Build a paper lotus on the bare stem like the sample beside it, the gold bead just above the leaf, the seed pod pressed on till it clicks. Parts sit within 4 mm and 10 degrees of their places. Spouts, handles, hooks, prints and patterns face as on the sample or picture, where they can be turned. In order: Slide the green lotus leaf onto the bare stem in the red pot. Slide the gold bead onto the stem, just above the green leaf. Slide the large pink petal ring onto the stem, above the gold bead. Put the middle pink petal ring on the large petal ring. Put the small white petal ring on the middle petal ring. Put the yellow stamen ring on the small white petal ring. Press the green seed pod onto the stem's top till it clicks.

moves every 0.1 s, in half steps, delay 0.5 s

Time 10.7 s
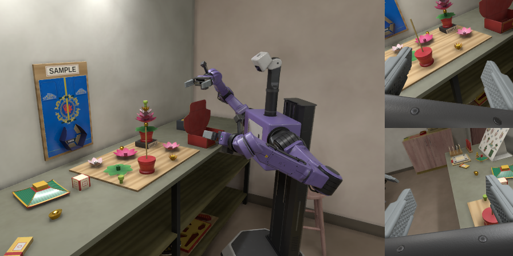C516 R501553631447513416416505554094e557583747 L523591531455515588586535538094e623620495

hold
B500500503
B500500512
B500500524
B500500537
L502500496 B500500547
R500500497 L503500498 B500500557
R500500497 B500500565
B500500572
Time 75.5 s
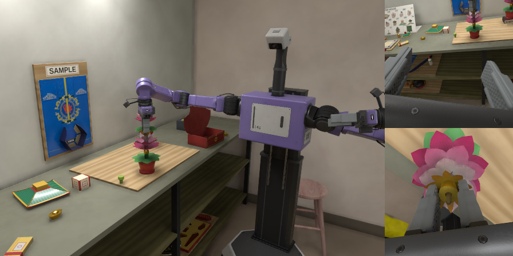C516 R443607599500600500461500592026e484578667 L618564494406515531534535587094e714593538

hold
hold
R500484500499504506500
R499470498500508510500
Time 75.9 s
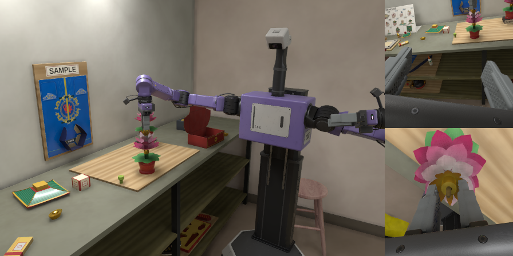C516 R443603599500600500461500592026e484576666 L618564494406515531534535587094e714593538

R495466494500512516500
R489476483499514518504
R478492462499518524500
R466506443498522530506
R456520425500526536500
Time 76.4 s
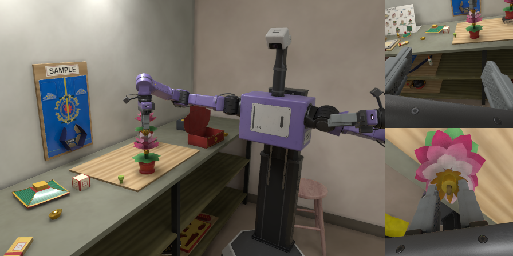C516 R443602598500600500461500592026e484576666 L618564494406515531534535587094e714593538

R452530413500530538503
R450538407499530541500
R447546407498532542500
R449554413498530542500
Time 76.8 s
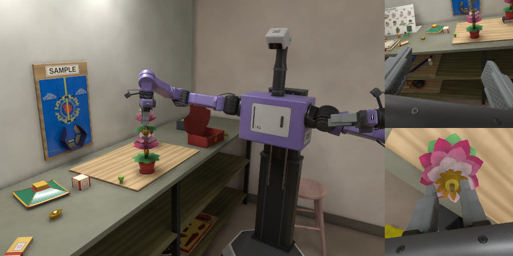C516 R441598596490600500468497595030e484575664 L618564495406515531534535587094e714593538

R451562421498530542506
R453574433498530542500e505544432 Le499500498
R454584445498530542500e509554437
R457594458498530542500e511556446
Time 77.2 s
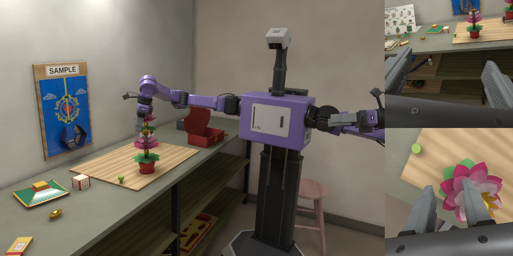C516 R434602584471596503484492598037e483576654 L618564494406515531534535587094e714593538

R460604468498530542500
R464610480496530541500
R469612489497528538500
R475598497497524532500
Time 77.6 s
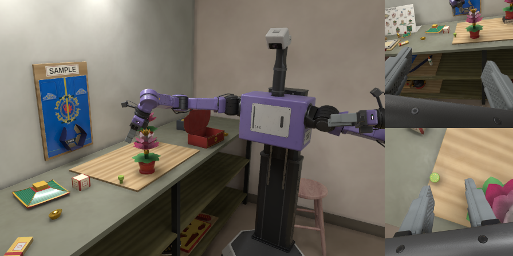C516 R426611571452587509503491600043e483580642 L618564494406515531534535587094e714593538

R481578502500518526500
R490548503
R495524504
hold
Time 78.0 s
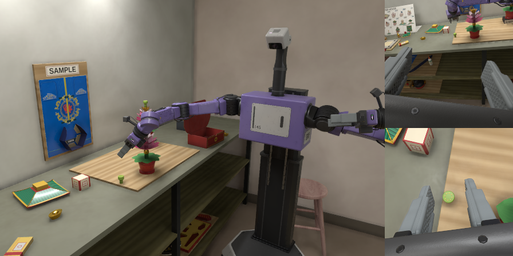C516 R419626565436574518521495598043e485589633 L618564494406515531534535587094e714593538

hold
hold
hold
R500520500500500500495
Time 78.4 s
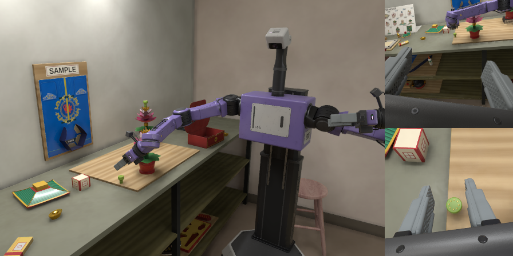C516 R416640565428564526533499594043e487595628 L618564494406515531534535587094e714593538

R500538500
R500554500
R498560501
R500556500
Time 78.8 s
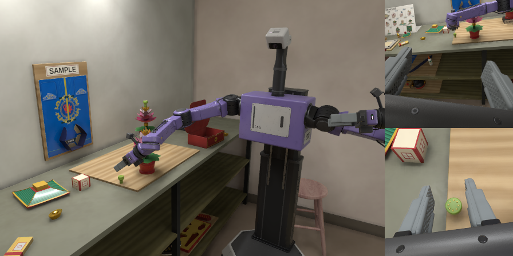C516 R415641565427563526533500594043e487596628 L618564494406515531534535587094e714593538

R500548500
R501532502
hold
hold
